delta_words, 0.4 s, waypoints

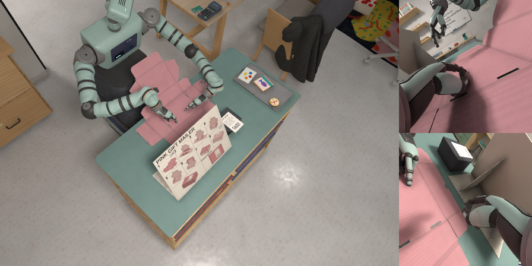R -110 1313 753, -7 100 4, 90 8 -44, 0, tips 28 66 79, 24 92 102, 4 34 54. L 26 1433 912, -47 88 -9, 53 36 77, 0, tips 28 -65 79, 24 -93 102, 5 -33 53. Base. Camera 2239, 5 89 46, 100 -5 0

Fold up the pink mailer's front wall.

R right 82 down 36 away 2 cw 25 tipleft 7t500500500i499501500m500500500 L down 7 tipaway 1 tipright 1t500500500i497511503m499499501 B500500500
